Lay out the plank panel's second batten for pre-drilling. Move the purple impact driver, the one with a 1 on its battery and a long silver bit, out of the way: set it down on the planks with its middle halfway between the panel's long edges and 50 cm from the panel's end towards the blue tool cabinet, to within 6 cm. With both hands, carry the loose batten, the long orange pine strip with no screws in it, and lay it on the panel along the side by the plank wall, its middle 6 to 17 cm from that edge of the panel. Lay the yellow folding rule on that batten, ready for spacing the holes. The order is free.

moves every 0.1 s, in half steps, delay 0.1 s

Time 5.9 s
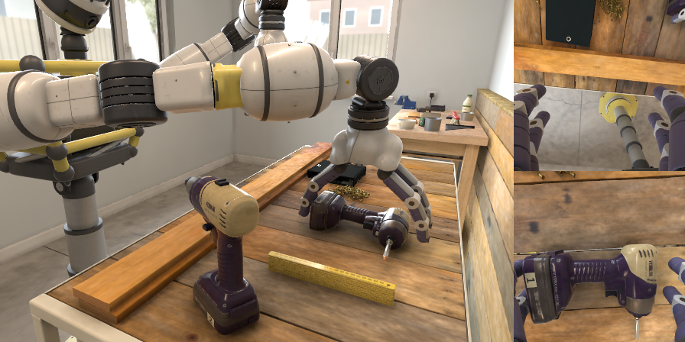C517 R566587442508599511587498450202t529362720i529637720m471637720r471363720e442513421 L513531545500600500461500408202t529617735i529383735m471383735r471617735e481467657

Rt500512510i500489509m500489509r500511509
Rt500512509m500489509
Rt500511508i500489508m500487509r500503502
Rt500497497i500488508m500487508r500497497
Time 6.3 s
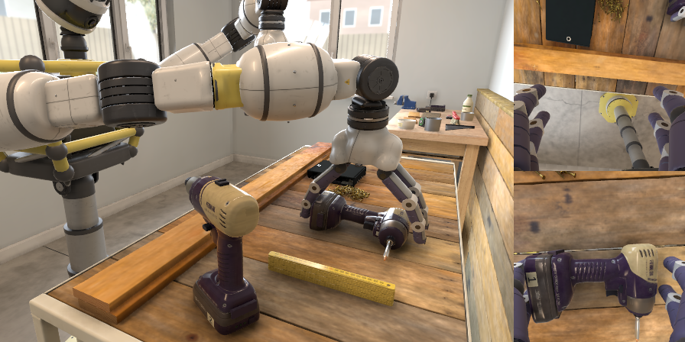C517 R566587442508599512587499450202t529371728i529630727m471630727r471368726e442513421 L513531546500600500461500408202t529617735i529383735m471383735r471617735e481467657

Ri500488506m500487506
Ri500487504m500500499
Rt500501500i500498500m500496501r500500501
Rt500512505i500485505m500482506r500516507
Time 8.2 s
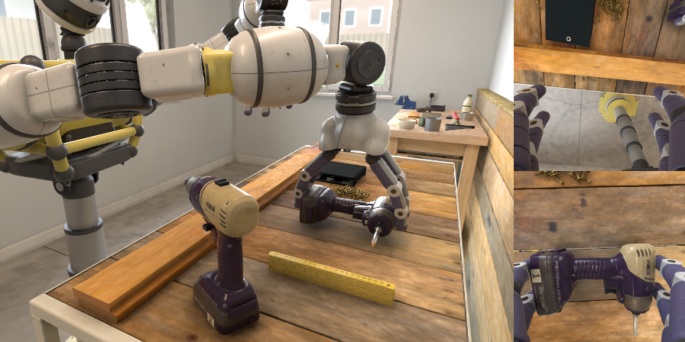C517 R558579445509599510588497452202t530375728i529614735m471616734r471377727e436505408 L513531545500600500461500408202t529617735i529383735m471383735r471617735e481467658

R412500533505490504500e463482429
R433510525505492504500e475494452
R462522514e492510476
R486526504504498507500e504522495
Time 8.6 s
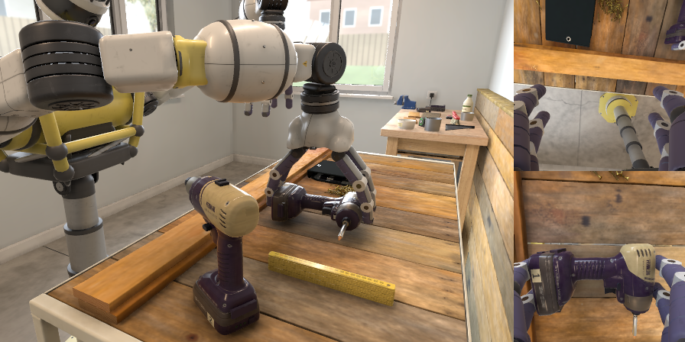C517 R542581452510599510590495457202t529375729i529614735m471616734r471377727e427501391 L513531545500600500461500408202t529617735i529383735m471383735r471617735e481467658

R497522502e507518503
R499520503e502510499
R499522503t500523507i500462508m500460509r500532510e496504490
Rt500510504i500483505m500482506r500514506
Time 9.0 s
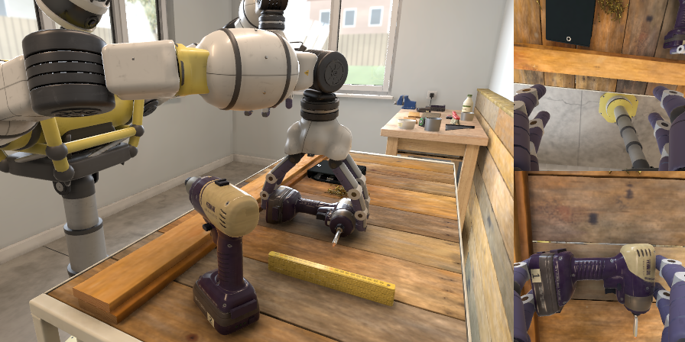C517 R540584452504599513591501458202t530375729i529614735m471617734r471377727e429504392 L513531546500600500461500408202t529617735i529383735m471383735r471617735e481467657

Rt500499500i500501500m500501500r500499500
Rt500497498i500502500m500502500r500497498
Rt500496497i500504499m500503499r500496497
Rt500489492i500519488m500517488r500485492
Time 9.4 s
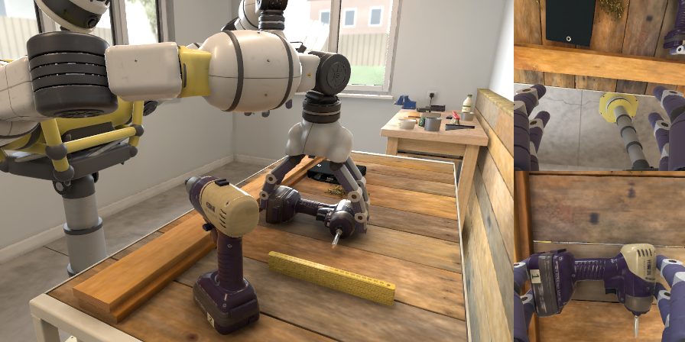C517 R540585452504599513591502458202t530373728i529617734m471620733r471373726e429504393 L513531546500600500461500408202t529617735i529383735m471383735r471617735e481467657

Rt500489492i500521486m500520486r500480490
Rt500493495i500516489m500516488r500479489
Rt500499500i500506495m500505496r500492495
Rt500502502m500499501r500503501
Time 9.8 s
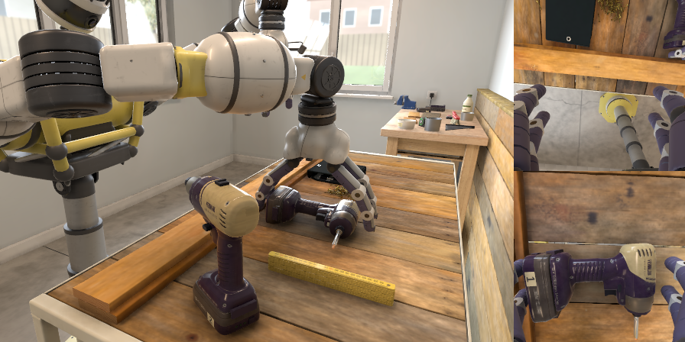C517 R540587452507599512591499458202t530362719i529636722m471638721r471354716e428504390 L513531545500600500461500408202t529617735i529383735m471383735r471617735e481467657

Rm500498502r500508504
Rt500502501r500509505
Rm500499501r500508505
hold
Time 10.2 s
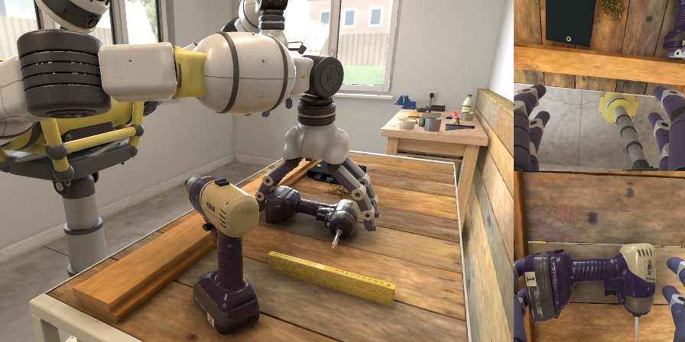C517 R540587452507599512591498458202t530364721i529636721m471637721r471359718e428504390 L513531546500600500461500408202t529617735i529383735m471383735r471617735e481467657

hold
R500486500
R500470500
R500448500
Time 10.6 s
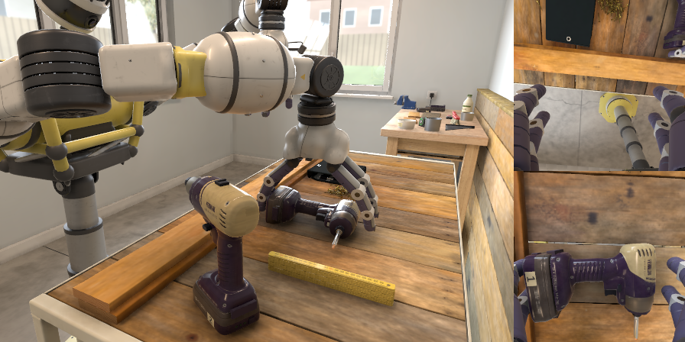C517 R540586452507599512591498458202t530365722i529636721m471636722r471364721e428504390 L513531545500600500461500408202t529617735i529383735m471383735r471617735e481467657

R500434500500498500500t500504504i500495504m500493505r500505504
R501418494500494500500t500510508i500489508m500487509r500511508e495462515
R498416485498490501500t500511508i500489508m500487509r500511508e496462517
R496424472497482499500t500511507i500488508m500487508r500512508e497468511
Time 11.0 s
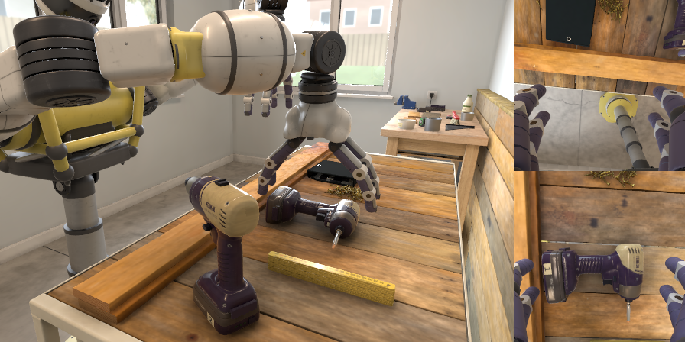C517 R540572452508599513592498460202t530368725i529632725m471631726r471368725e427498392 L513531546500600500461500408202t529617735i529383735m471383735r471617735e481467657

R498440459497474499500t500509506i500489507m500487506r500511507e496476505
R498464452496470500500t500507504i500489505m500487503r500511505
R498486452496470500500t500507503i500488503m500489502r500512503
R498502454496468500500t500507501i500489501m500488500r500511501
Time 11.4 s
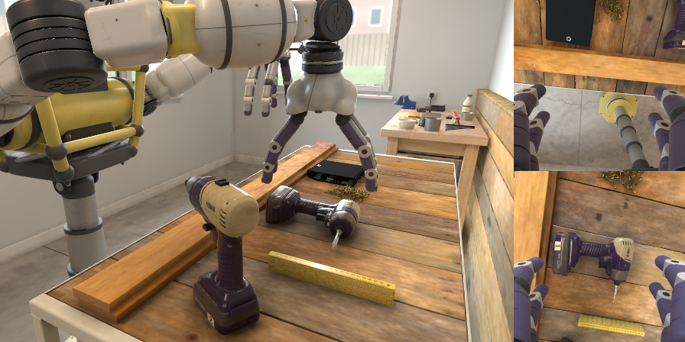C517 R539559444506599512597497477202t530381734i529618734m471615734r471382734e425493393 L513531545500600500461500408202t529617735i529383735m471383735r471617735e481467657

R496506453496468500500t500506500i500488500m500488500r500512500
R498504452494470499500t500506500i500489500m500489500r500511500
R498504452494470499500t500509500i500489500m500489500r500511500
R496504453496470500500t500510500i500489500m500489500r500511500
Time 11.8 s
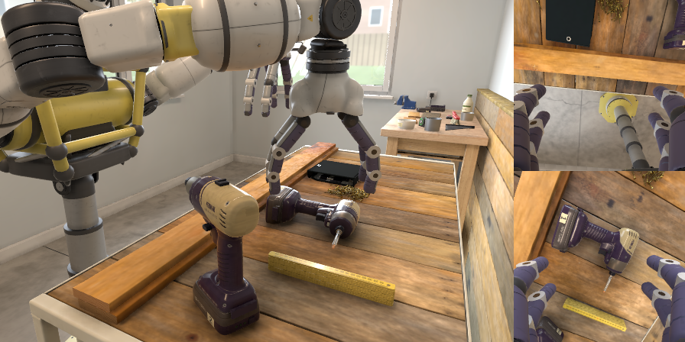C517 R539559434503599511600496501188t530389735i529603735m471599735r471397735e425495390 L513531546500600500461500408202t529617735i529383735m471383735r471617735e481467658

R495506451496470500500t500510500i500489500m500489500r500511500e495502492
R496504453497470499500t500509500i500489500m500489500r500511500e495498492
R496504453496468498500t500509500i500488500m500488500r500511500
R498504454494470499500t500509500i500488500m500488500r500511500
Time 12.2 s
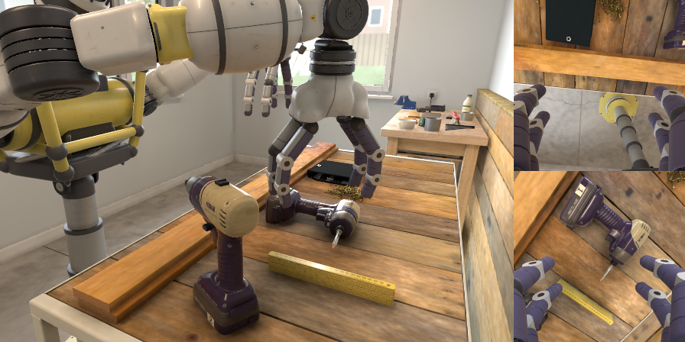C517 R538560424501600509597496525162t530402735i529590735m471587735r471410735e424496388 L513531546500600500461500408202t529617735i529383735m471383735r471617735e481467657

R498506454494470499500t500509500i500488500m500488500r500511500
R498504452494468499500t500510500i500488500m500488500r500512500
R496502453496470500500t500510500i500488500m500488500r500512500
R496502453496470500500t500510500i500488500m500488500r500512500
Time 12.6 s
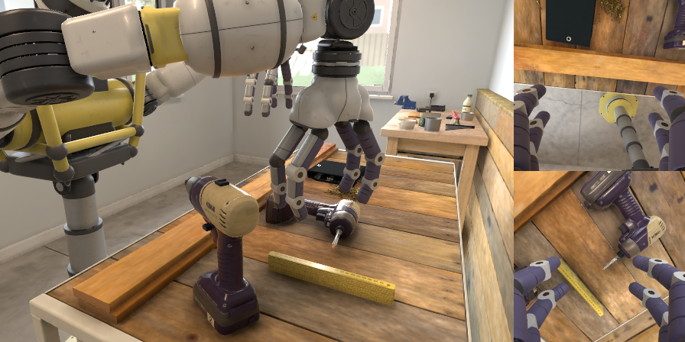C517 R537561414501600507588496548136t530414735i529575735m471572735r471424735e422498385 L513531546500600500462500408202t529617735i529383735m471383735r471617735e481467658

R496504453494470499500t500510500i500488500m500488500r500512500
R496504453494470499500t500511500i500488500m500488500r500512500e492496491
R496504455494470499500t500510500i500488500m500488500r500512500
R498504454494470499500t500511500i500488500m500488500r500512500
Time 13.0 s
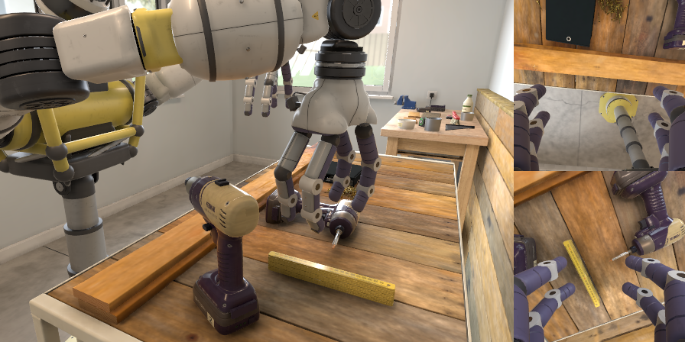C517 R536562403500600504574497568109t530427735i529561735m471558735r471438735e421499383 L513531545500600500461500408202t529617735i529383735m471383735r471617735e481467658

R496510453494470499500t500512500i500488500m500488500r500512500
R495528451497470499500t500512500i500488500m500488500r500512500
R496546455497470499500t500512500i500488500m500488500r500512500
R498562471497480499500t500512500i500488500m500488500r500513500e491524478
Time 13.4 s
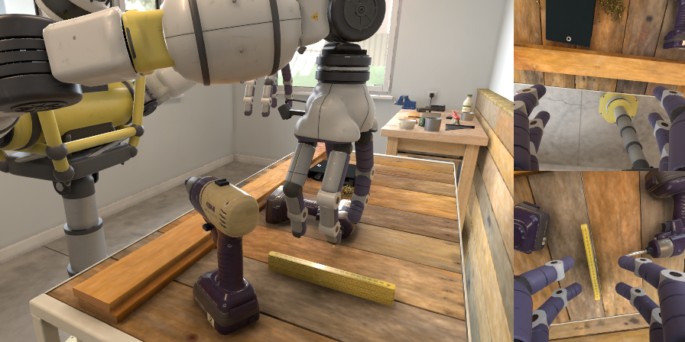C517 R536564393500600502555498583080t530441735i529547735m471544735r471452735e420501380 L513531546500600500461500408202t529617735i529383735m471383735r471617735e481467658

R498564482497490499500t500513500i500488500m500489500r500512500
R500552493497496499500t500513500i500490500m500494500r500511500
R501538497t500513500i500495500m500496500r500506500
R500520500t500513500i500496500r500504500
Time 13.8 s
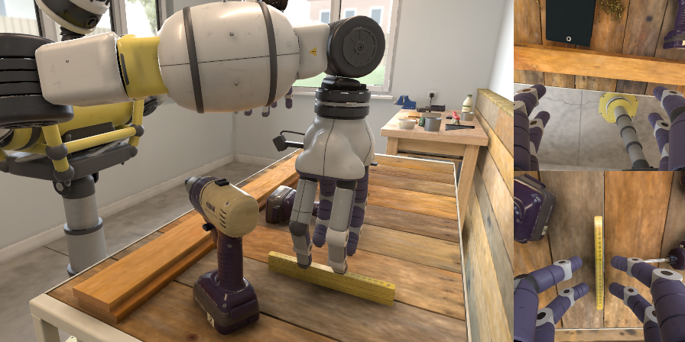C517 R535577388500600501546500589050t530457735i529533735m471531735r471467735e419506376 L513531546500600500462500408202t529617735i529383735m471383735r471617735e481467658

R500504500t500503498i500494498m500494498r500506498
Rt500509496i500483494m500484494r500517494
Rt500504499i500496499m500495499r500505499
R500504500t500511498i500491497m500491497r500509497
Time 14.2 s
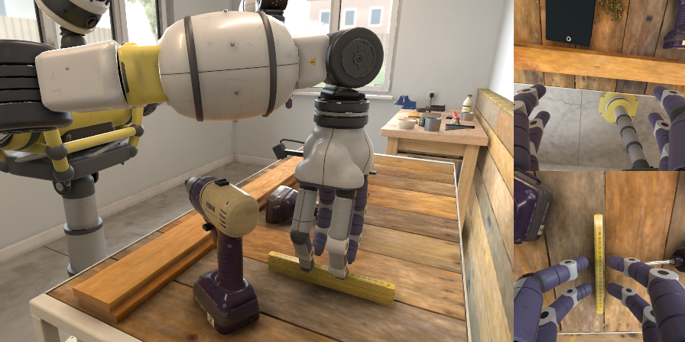C517 R535579388500600500546500589032t530467733i529525733m471524733r471475733e419508375 L513531545500600500461500408202t529617735i529383735m471383735r471617735e481467657

R500518500t500513497i500488496m500488496r500512496
R501532502t500498502i500508503m500509503r500491503
R501538502
R501536502i500515505r500481508
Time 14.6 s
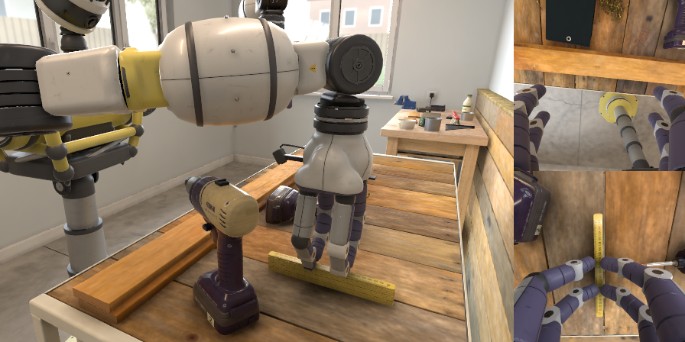C517 R535583388500600500546500589009t530480731i529514730m471514730r471488728e419509375 L513531546500600500461500408202t529617735i529383735m471383735r471617735e481467657

R499538498t500503501i500498501m500498501r500491507
Rt500505500i500495500m500495500r500490507
Rt500505500i500495500r500490508
R503534501t500505500i500495500m500495500r500489508
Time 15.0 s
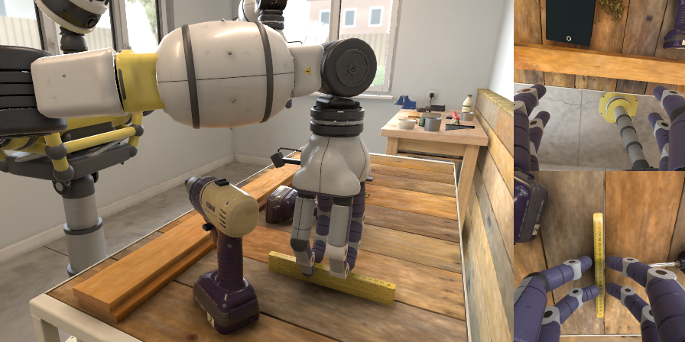C517 R535583388502600498547500588023t530475735i529524734m471524735r471488726e417510373 L513531546500600500461500408202t529617735i529383735m471383735r471617735e481467658

Rt500505500i500495500m500495500r500489508e511510510
Rt500505500m500495500
Rt500505500i500499500m500499500
Rt500500499i500501500
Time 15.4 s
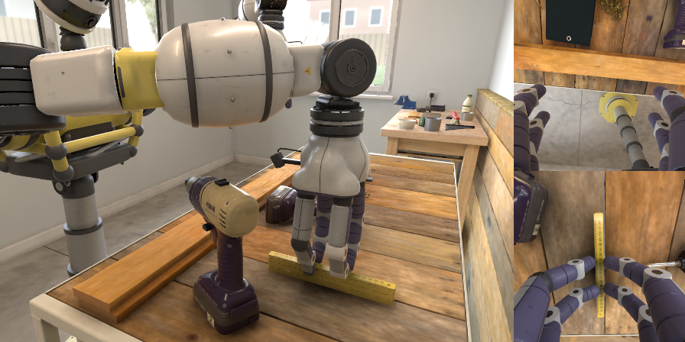C517 R535583388502600498547500588014t530481735i529520735m471520735r471488726e417509374 L513531546500600500462500408202t529617735i529383735m471383735r471617735e481467658

hold
Rt500506497i500492497m500492497r500491506
Rt500507498
hold
hold
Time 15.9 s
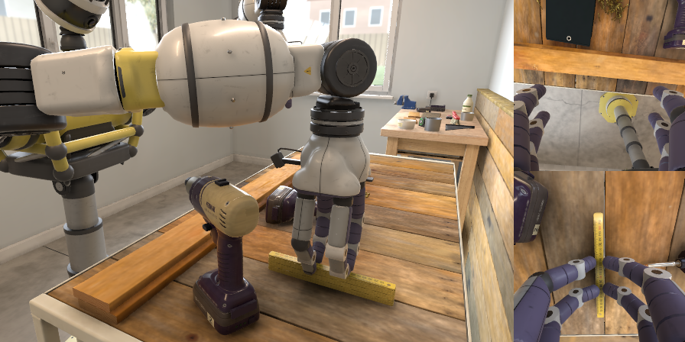C517 R535583388502600499547500589011t530482734i529519734m471518734r471488726e418509374 L513531546500600500462500408202t529617735i529383735m471383735r471617735e481467658

hold
R501516502t500503499i500497499m500497499r500496503
R501500502t500501500i500500501m500500501r500501500
R501498502t500498500i500503500m500503500r500498500
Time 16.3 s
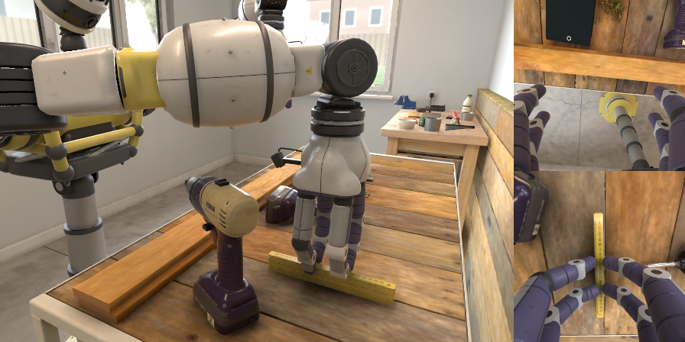C517 R535583388501600499546500589011t530482734i529518734m471517734r471487727e418509374 L513531546500600500462500408202t529617735i529383735m471383735r471617735e481467658

Rt500496500i500505500m500505500r500496500
Rt500487500i500513500m500514500r500486503
Rt500488500r500484505
Rr500487506
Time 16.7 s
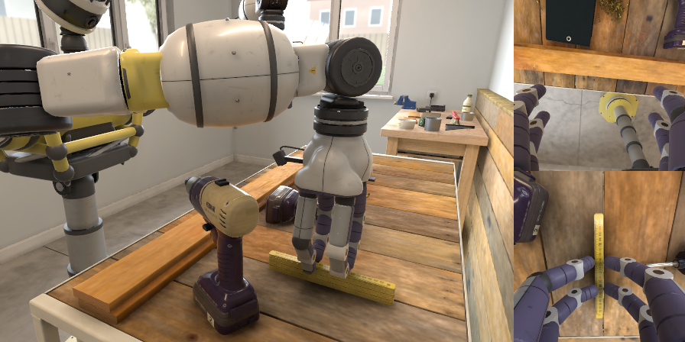C517 R536583389500600500546500589021t530477734i529523734m471522734r471483727e419509375 L513531546500600500461500408202t529617735i529383735m471383735r471617735e481467657

Rr500494505
Rr500497503
R502500499
hold
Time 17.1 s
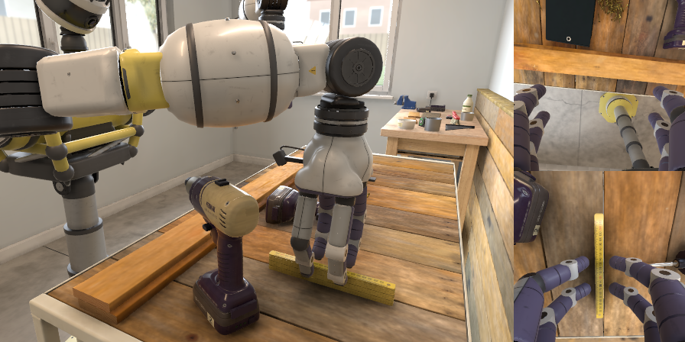C517 R536583389500600500546500589038t530468734i529532735m471532734r471469734e419509375 L513531545500600500461500408202t529617735i529383735m471383735r471617735e481467657

R500502500
R498510501
R500518500r500499501
R500522500
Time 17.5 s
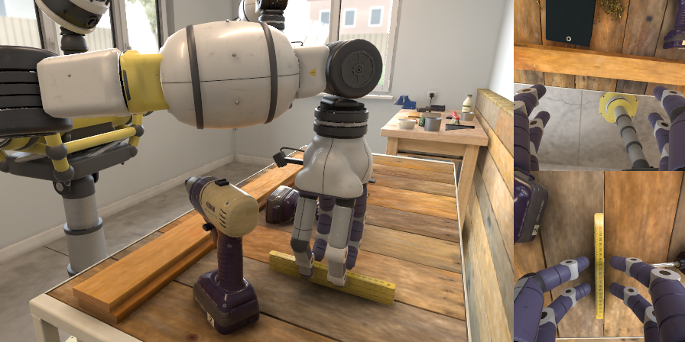C517 R535584389500600500546500589038t530468734i529532735m471532734r471469734e419509375 L513531546500600500461500408202t529617735i529383735m471383735r471617735e481467657

R500520500
R499512498
hold
hold
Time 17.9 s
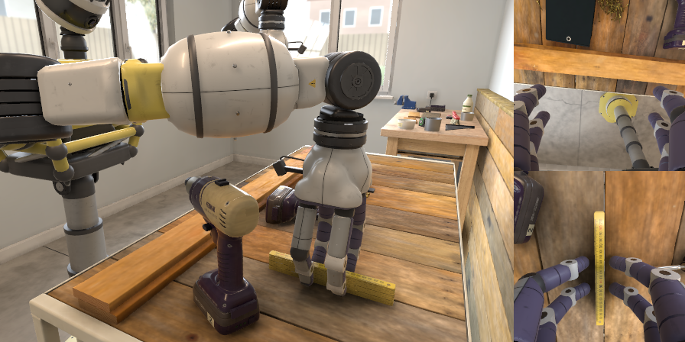C517 R536587388500600500546500589038t530468734i529532735m471532734r471468735e419511374 L513531546500600500461500408202t529617735i529383735m471383735r471617735e481467657

Rt500504500i500495500m500495500r500506500
hold
Rt500504500i500495500r500506500
Rt500504500i500495500m500495500r500506500
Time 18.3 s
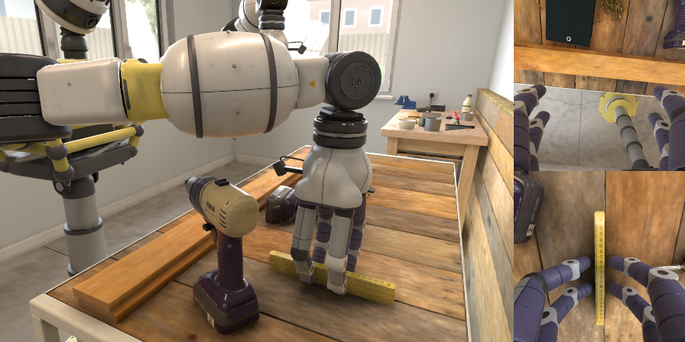C517 R535587388500600500546500589031t530472734i529528735m471528734r471473735e419511374 L513531546500600500461500408202t529617735i529383735m471383735r471617735e481467657

Rt500504500i500495500m500495500r500506500
Rt500504500i500495500m500495500r500506500
Rt500504500i500495500m500495500r500506499
Rt500504500i500495500m500495500r500506499
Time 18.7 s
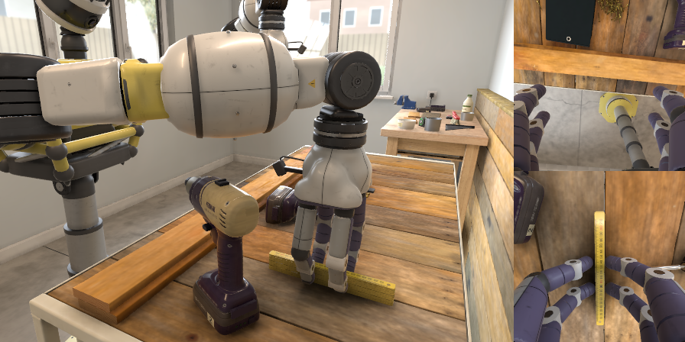C517 R535587388500600500546500589021t530476734i529522735m471523734r471479735e419512374 L513531546500600500461500408202t529617735i529383735m471383735r471617735e481467657

Rt500504500i500495500m500495500r500501500
Rt500504501i500500499m500500499
Rt499500500i500498499m500498499r500502499
Rt500509496i500485494m500485494r500517493
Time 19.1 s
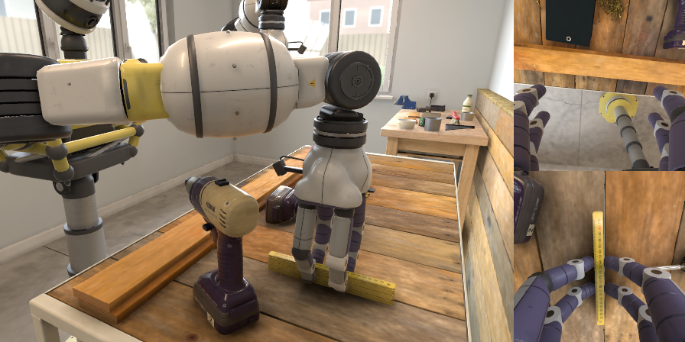C517 R535587388500600500546500589015t530480735i529520735m471521735r471480735e419511374 L513531546500600500461500408202t529617735i529383735m471383735r471617735e481467657

Rt500518491i500470487m500470487r500530486
Rt500526487i500461481m500461481r500539480
Ri500463481
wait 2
R501484502
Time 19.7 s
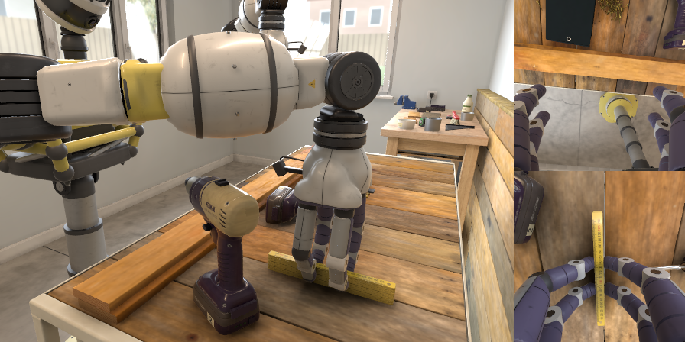C517 R535587388500600500546500589010t529482733i529517734m471518734r471483734e419512374 L513531546500600500461500408202t529617735i529383735m471383735r471617735e481467657

R500468504500502500500
R500458514500510500500e502472511
R497460525500520500500
R495474538500528500500
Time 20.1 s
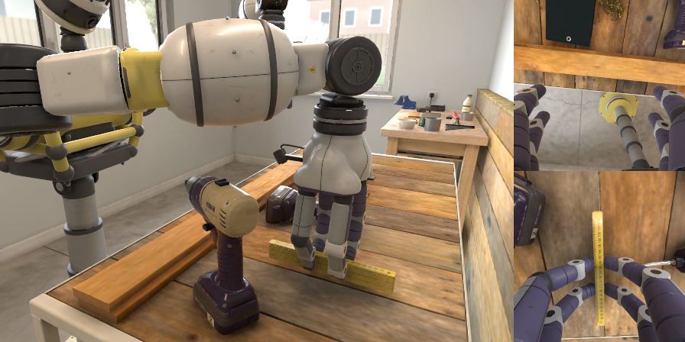C517 R535581390500600500551500586010t529482733i529517734m471518734r471483734e419509375 L513531545500600500461500408202t529617735i529383735m471383735r471617735e481467657

R494492544500532500500
R494502544501534502500
R492500540501534502500
R489500535501534502500
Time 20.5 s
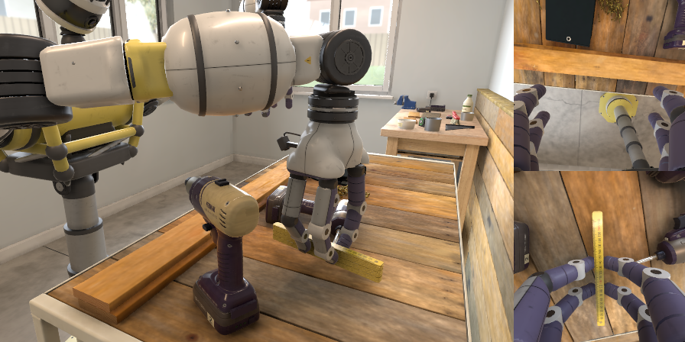C517 R534579399500600500570500571010t529482733i529517734m471518734r471483734e419506376 L513531546500600500461500408202t529617735i529383735m471383735r471617735e481467657

R487498525500534500500e492490495
R482500513503536501500e488488489
R479500504503534501500
R474500493503534501500
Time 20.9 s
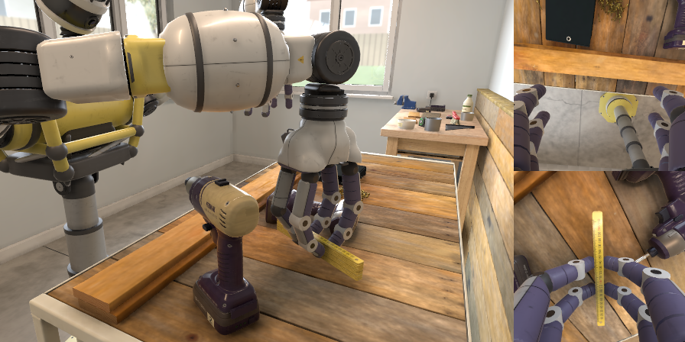C517 R531579404500600499586500550010t529482733i529517734m471518734r471483734e417504375 L513531546500600500461500408202t529617735i529383735m471383735r471617735e481467657

R472500485503534501500
R469500477503534501500
R468500471501534502500
R467504469501534502500e470494471
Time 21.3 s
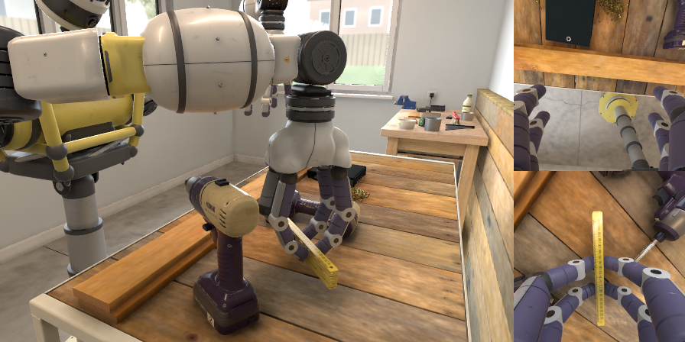C517 R525580400501600500597499526010t529482733i529517734m471518734r471483734e412503369 L513531546500600500461500408202t529617735i529383735m471383735r471617735e481467658

R470510471501532502500e471496473
R476524477501524502500e479506478
R487536487501512502500e492514486
R494538494
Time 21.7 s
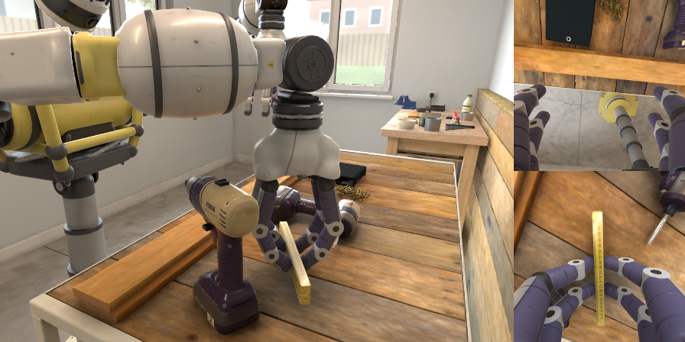C517 R519583395501600500600499506010t529482733i529517734m471518734r471483734e406503363 L513531545500600500461500408202t529617735i529383735m471383735r471617735e481467658

R500526500501500502500
R498512501
R498502501500500500500t500518492i500472488m500472488r500529487
R500502500t500506498i500490497m500490497r500510497
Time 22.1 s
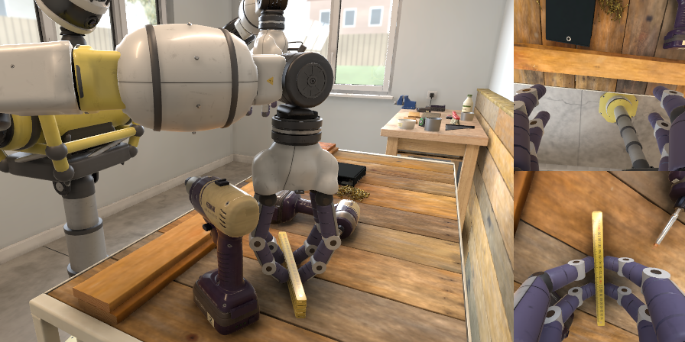C517 R519588395500600500600500505010t529482734i529517734m471518734r471483734e405506361 L513531546500600500461500408202t529617735i529383735m471383735r471617735e481467657

Rt500499500i500501500m500501500r500499500
Rt500497500i500503500m500503500r500497500
Rt500496500i500505500m500505500r500496500
Rt500489500i500513500m500511500r500488500
Rt500489500r500488500
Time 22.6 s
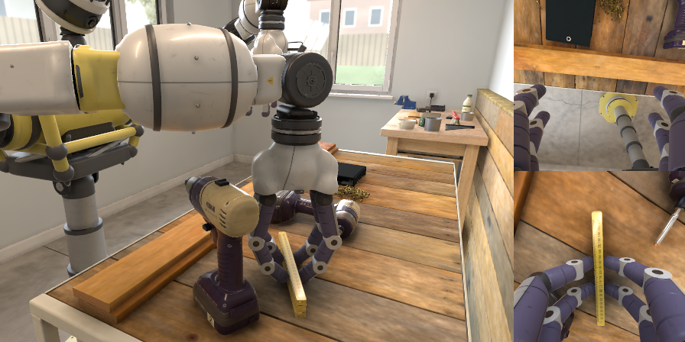C517 R519588395500600500600500505017t529478734i529520734m471522734r471479734e405506361 L513531546500600500461500408202t529617735i529383735m471383735r471617735e481467657

Rt500494500i500508500m500507500r500492500
Ri500502500
hold
hold
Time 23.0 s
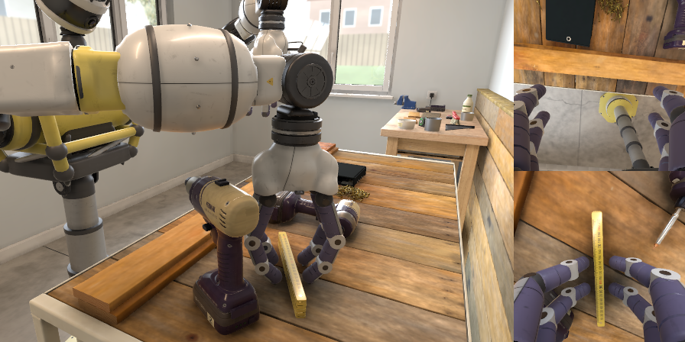C517 R519588395500600500600500505036t529469734i529531734m471531734r471469734e405506361 L513531546500600500461500408202t529617735i529383735m471383735r471617735e481467657

hold
R500492500t500487500i500512500m500513500r500487500 L502506499500494500500t500488500i500512500m500512500r500488500
R501480502t500475500i500524500m500524500r500476500 L503512498500486500500
R500468504t500465500i500535500m500535500r500465500 L507522496500478500500t500489500i500511500m500511500r500489500
R496460509500502500500t500468500i500534500m500533500r500467500 L510528494500472500500t500494499i500510499m500511499r500489499
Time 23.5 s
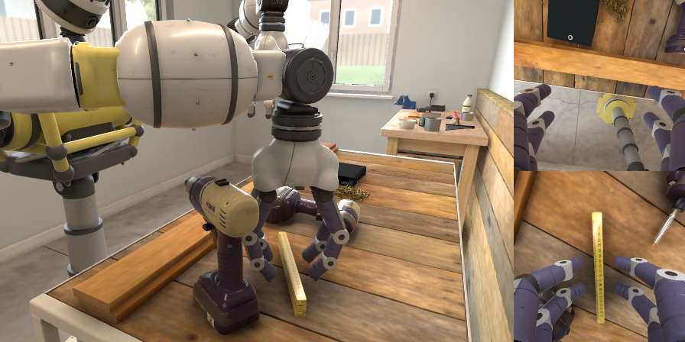C517 R519585395500600500600500505069t529452734i529546735m471546735r471454735e405505362 L514533545500600500468500405185t529606735i529395735m471395735r471605735e481467657

R486460523500506500500 L512532493500466500500t500495500i500511500m500511500r500489500
R476464536500510500500e488472500 L512534493500462500500t500495500i500511500m500511500r500489500e500496496
R468478551500512500500e486474497 L510534494499464498500t500493500i500512500m500512500r500488500
R465484557501514502500e489480497 L509534492499464498500t500492500i500512500m500512500r500488500
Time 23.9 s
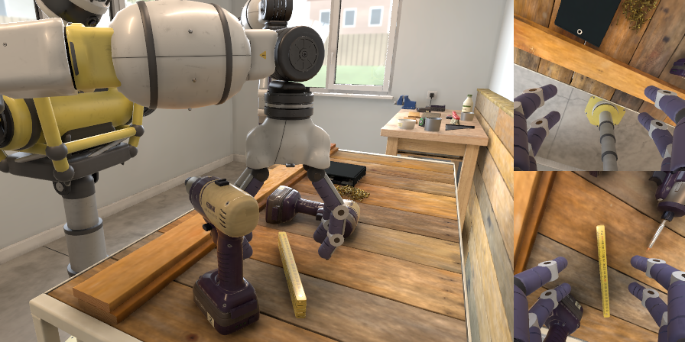C517 R515577401501600500600499499122t529426734i529574735m471573735r471427735e404501362 L516540544500600500494500400166t529599735i529407735m471407735r471593735e482467656

R461492562501516502500 L511536491499462498500t500492500i500511500m500511500r500488500
R459492559501516502500 L514536492500462500500t500491500i500512500m500512500r500488500
R452492556502516503500 L512536493500464500500t500491500i500505500m500505500r500495500
R450492548504516502500e483486492 L512534493499464498500t500491500i500505500m500505500r500495500
